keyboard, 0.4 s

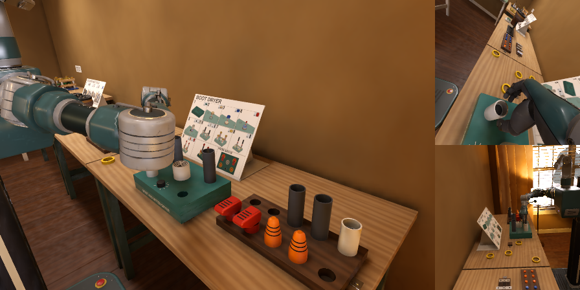R -256 343 828, -2 100 -2, -45 1 89, 46, tips 15 15 125, 24 76 126, 6 76 126, -10 43 57, -22 42 51. Base. Camera 498, -2 37 93, 100 5 0

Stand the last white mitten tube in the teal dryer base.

> d54 r39 s36 e10 z18 thumb 0 -4 0 index 0 4 0 middle 0 5 0 ring 0 -1 5 little 0 -2 5
